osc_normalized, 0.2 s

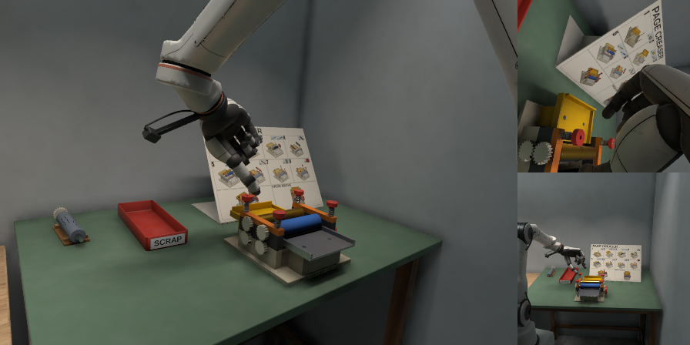R 691 -56 170, -14 -60 -79, 96 -26 2, 52, tips 22 16 176, 22 117 178, 9 62 105, -14 57 94, -30 56 84. Base. Camera 56 250 335, 87 -45 -20, -44 -89 8

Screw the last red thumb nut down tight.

[-0.004, -0.009, -0.003, 0.084, -0.009, 0.201, 0.24, 0.000, 0.000, 0.000, 0.000, 0.000, 0.000, 0.000, 0.000, 0.000, 0.000, 0.000, 0.000, 0.000, 0.000, 0.000, 0.000, 0.000, 0.000]
